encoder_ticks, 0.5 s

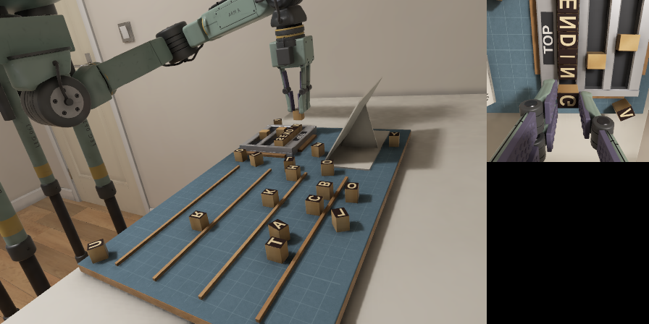R joints -74 100 79 92 -100 -100 80, 703 245 97, 0 1 -100, -98 17 0, 21. Torso joints 584. Base. Camera 893 -506 295, -40 83 -39, 92 36 -16
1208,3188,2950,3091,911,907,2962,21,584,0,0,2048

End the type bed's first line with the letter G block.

1209,3166,2960,3099,925,919,2964,13,584,0,0,2048
